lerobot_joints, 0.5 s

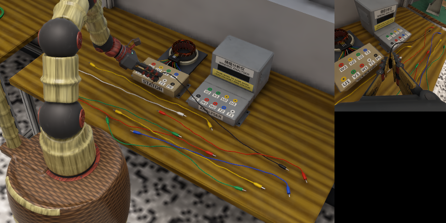R joints -28 30 51 73 -75 50 -48, 649 97 176, 44 -61 -66, -70 -70 18, 10. Torso joints 395. Base. Camera -552 -735 1511, 57 37 -73, 55 -84 1
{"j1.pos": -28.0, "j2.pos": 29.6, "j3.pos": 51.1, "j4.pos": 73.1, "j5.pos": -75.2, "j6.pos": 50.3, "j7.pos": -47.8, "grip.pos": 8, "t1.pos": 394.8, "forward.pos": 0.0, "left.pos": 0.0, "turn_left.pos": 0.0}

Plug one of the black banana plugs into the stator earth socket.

{"j1.pos": -26.3, "j2.pos": 34.7, "j3.pos": 62.2, "j4.pos": 64.4, "j5.pos": -112.9, "j6.pos": 65.3, "j7.pos": -23.0, "grip.pos": 0, "t1.pos": 394.8, "forward.pos": -0.1, "left.pos": 0.1, "turn_left.pos": 0.0}
